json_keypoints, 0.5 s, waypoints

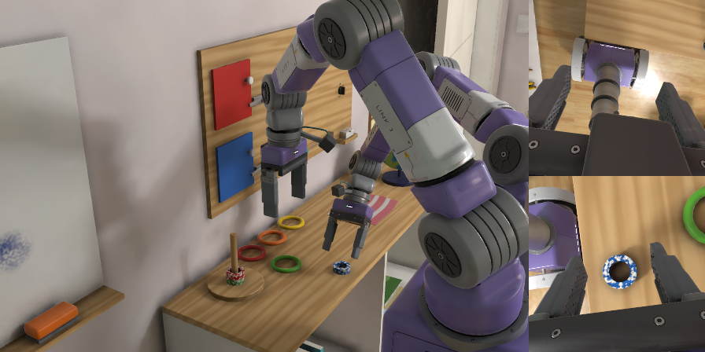R 433 -256 61, 0 59 -81, 100 0 0, 68. L 429 13 302, 0 0 -100, 0 -100 0, 94. Camera -126 910 782, 52 -77 -37, -83 -55 -2
{"right": {"points": [433.1, -326.2, 158.8, 388.7, -256.2, 61.4, 477.0, -255.8, 61.5]}, "left": {"points": [429.3, 13.0, 422.4, 429.3, -44.0, 302.4, 429.4, 70.0, 302.4]}}

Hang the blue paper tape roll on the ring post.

{"right": {"points": [431.3, -327.5, 121.7, 386.9, -257.4, 24.4, 475.2, -257.1, 24.4]}}
